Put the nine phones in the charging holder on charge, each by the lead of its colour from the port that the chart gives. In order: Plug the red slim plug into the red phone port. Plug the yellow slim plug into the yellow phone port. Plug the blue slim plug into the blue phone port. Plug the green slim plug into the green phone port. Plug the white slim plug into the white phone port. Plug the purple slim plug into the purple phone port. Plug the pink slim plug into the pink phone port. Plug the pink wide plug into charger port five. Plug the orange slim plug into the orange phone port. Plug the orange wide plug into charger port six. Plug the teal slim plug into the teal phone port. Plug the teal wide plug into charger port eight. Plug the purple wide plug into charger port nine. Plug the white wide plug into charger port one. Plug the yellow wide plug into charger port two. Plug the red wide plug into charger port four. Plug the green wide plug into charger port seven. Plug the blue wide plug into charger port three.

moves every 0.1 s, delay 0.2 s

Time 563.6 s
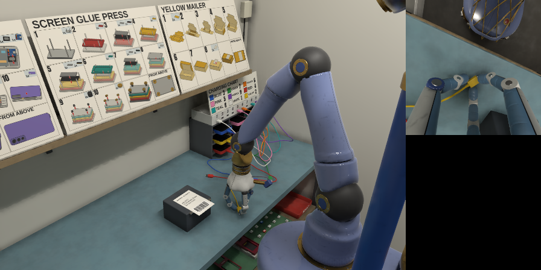C526 R529685483501600498426499433020t500482645i515508644m485509645e564553457

Ri497499500
Rt500501500
Rm504498499
hold
hold
Rt500501499i496498500
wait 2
Ri498499501m502499499
R501503502t500500501i499500501
Rt500499501i500501502m501499500
Rm501500500
Rt500499500i501500502
Rt500499500m500499500
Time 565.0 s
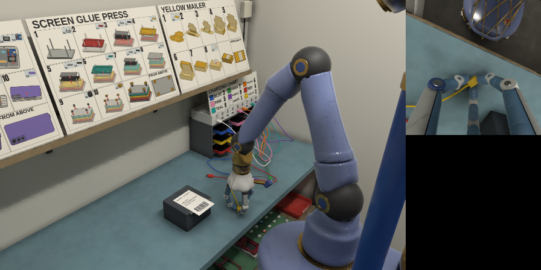C526 R529684483500600498426499433019t500481646i514508644m485509646e565553457

Ri501500502m500499500
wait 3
R500502502493503498500t500501500i500500501m502499499
R499501503487507497500t500502499i498498500m504497498
R498500503487514499500t500503499i498498500
R498499502491522500500i497498499m504497498
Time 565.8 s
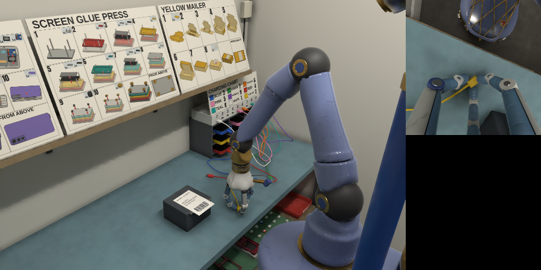C526 R529685484503599488422494437018t500482646i514508645m486509646e565556461

R497499502495527500500
R497500502499528500500t500503499
R498500502500524500500
R498500501500519501500
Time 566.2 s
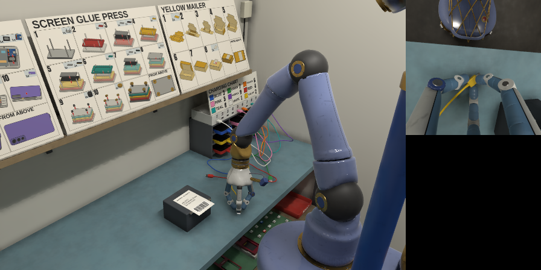C526 R528684484496598480405490472015t500482646i512506644m487508645e566557464

R499500501500511501500i498499500m502497499
R500500500500503500500
hold
hold
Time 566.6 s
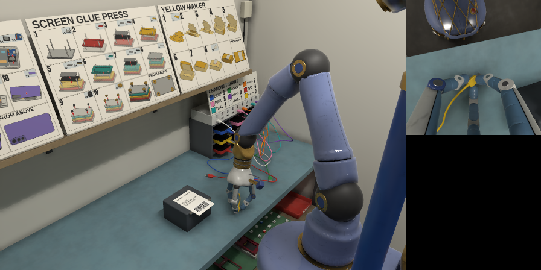C526 R527684485492598481401490489015t500483646i511506645m487508645e567556463

R500500500495500502500i499499499
R501500501489500504500t500502500i500500499m501498500
R502500503483500507500t500501500i501500500
R501500504479500509500m500498500
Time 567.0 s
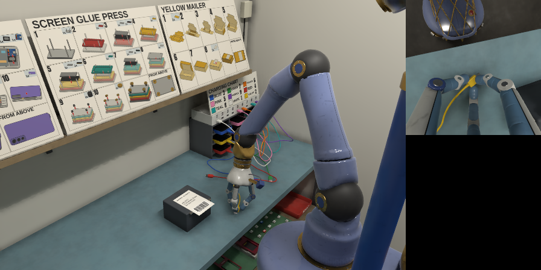C526 R527684485489596473401486490015t500483646i511506645m487508646e569558467

R501501505477500510500i501501501
R501502504477500510500i501501501m500499500
R502502504477500510500t500500501i501501501
R502502504477500510500
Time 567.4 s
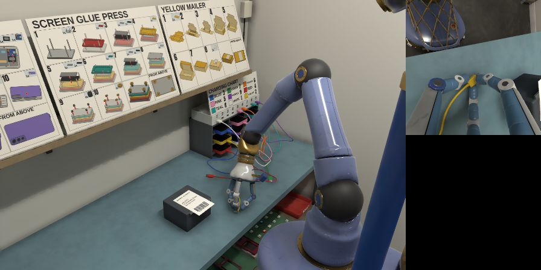C526 R527684486477580444405470497016t500483646i513507645m486508646e576570483

R501503503479500509500i501501500
R501503502483500507500t500500499
R501503502487500506500
R500502501491500504500
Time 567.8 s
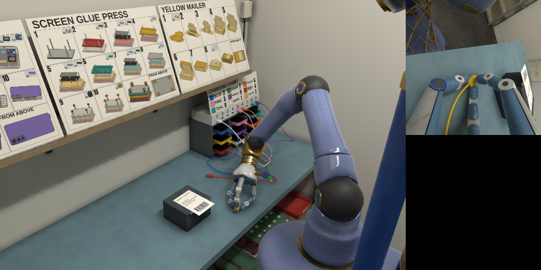C526 R528684486468556423409459508017t500483647i513508646m485509647e582586495

R500501500495500502500
hold
hold
hold
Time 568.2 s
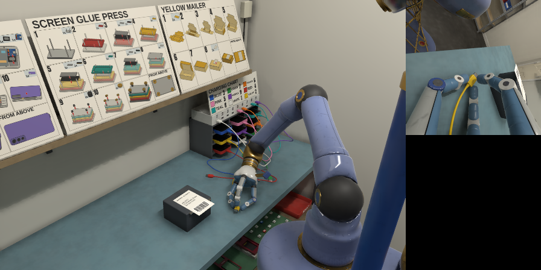C526 R528684487465547419411456512018t500482646i514508646m486509647e583591498

Rt500502500i497498499m503497498
R500500500t500504499i495497498m505495497
R500497500t500503499i496498498m504496497
R500493499t500503499i498499499m503496498
R500488499
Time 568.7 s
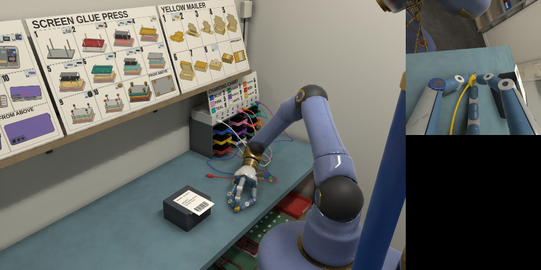C526 R528684487466547419411456512014t500483646i511506645m487508646e583591498

R500486500m502496499
R500491500
hold
R500499500
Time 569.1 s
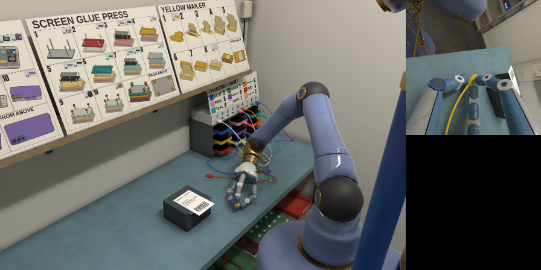C526 R528680486465547419411456512013t500483646i510506644m487508646e584587496

hold
hold
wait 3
R504493507501507499500
R508485514503514498500
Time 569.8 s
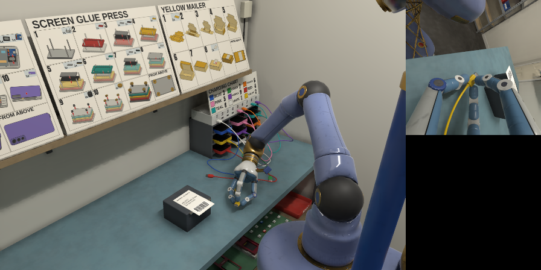C526 R528679486466547419411456512013t500483646i510506644m487508646e584587496

R513477520505521497500
R515471526506527496500
R516468529505529495500
R516468529504529495500t500504499i499499500m503495498
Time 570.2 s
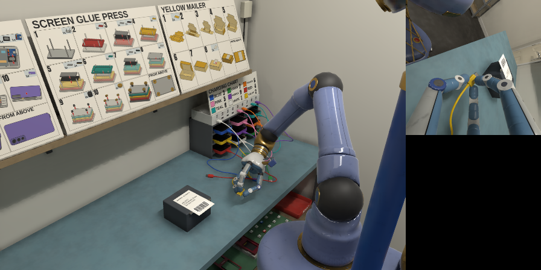C526 R533670496445555436416458536013t500483646i510506644m487508646e592575487

R515469530504529494500i500500501m502495498
R515470530504529494500
R512472533503529494500t500503498
R509475536501528495500
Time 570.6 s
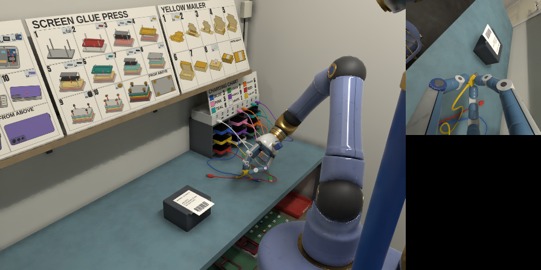C526 R539656510429564469436462567013t500483647i510506645m487508646e596560471

R506478539500526496500t500504498i499499499m504495498
R504481541501525497500t500505498i498499498m505495497
R502483543501524498500t500506498i497498498m506494497
R501484543500523498500t500507497i496498498m507493496
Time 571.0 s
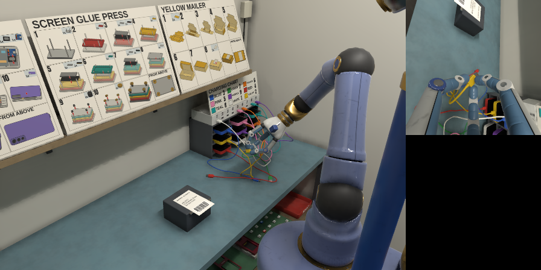C526 R543646528427569499466465587012t500483646i509505644m487508646e594555462

R501484544500524498500i496498498m508492495
R500485543500524498500t500507497
R496489544500524498500
R490494545500525498500
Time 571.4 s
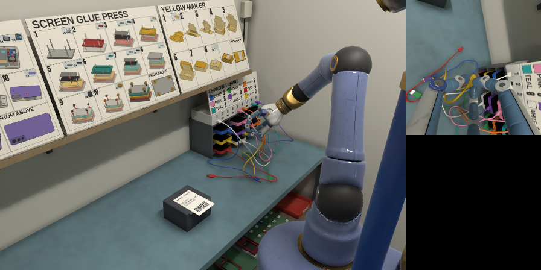C526 R544639548434571524498467594008t500484646i505503642m488508646e591554462

R483501543500523499500
R477506539500520500500
R476508533500515500500
R476507525501510499500
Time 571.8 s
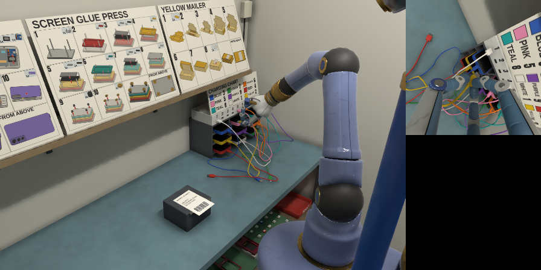C526 R537639570447572544531468590008t500484646i504503641m488508646e584557468

R481506518
R485505512
R492503506t500506497i501500500m505492496
Rt500504498i504502502m501494498
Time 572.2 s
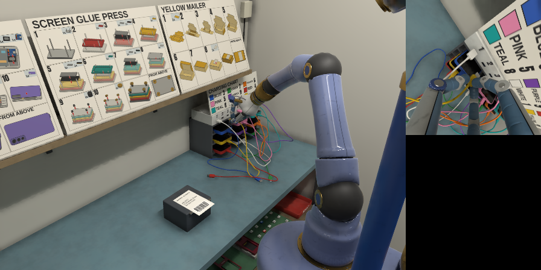C526 R530641577450573548536468587008t500484646i504503641m488508646e578562474

Rt500503499i505503503m500495499
hold
Rm502495498
Rt500503499m503496498
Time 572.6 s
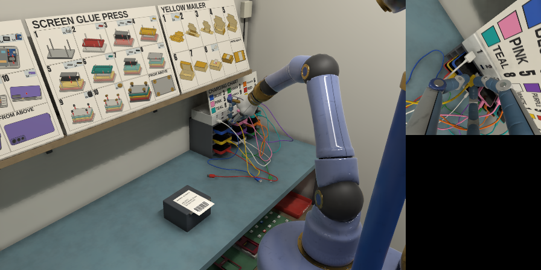C526 R529641577450572548536467587013t500483646i509505644m486508646e578562474

hold
hold
hold
R495499504498498499500
R492499507496496497500
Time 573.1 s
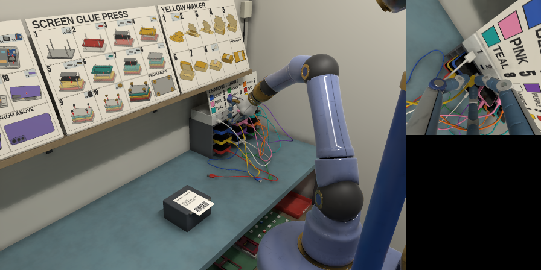C526 R529641577450572548536467587013t500483646i509505644m486508646e578562474

R492501506497497497500
R495500504
hold
hold
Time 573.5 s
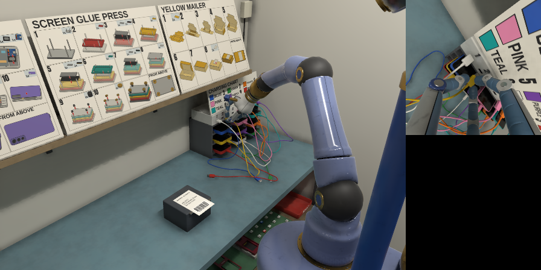C526 R526641579451576543532470590013t500483646i509505644m486508646e574565477

hold
hold
Rm504497498
hold
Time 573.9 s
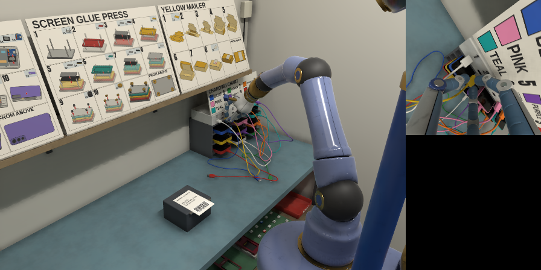C526 R526641580451576543532469590013t500483646i509505644m486508646e574565477

hold
hold
R498500500499499499500
R497499501
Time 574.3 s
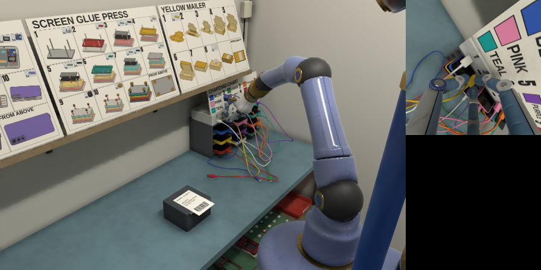C526 R526641580451576543532469590013t500483646i509505644m486508646e574565477

R497499502
R498500502
R498500502
R498500502
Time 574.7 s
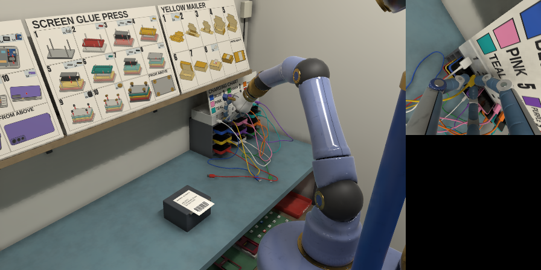C526 R525641580451576542531470590013t500483646i509505644m486508646e573566478

R498500502
hold
Rm505497498
R499500501t500504498i499499499m506496497
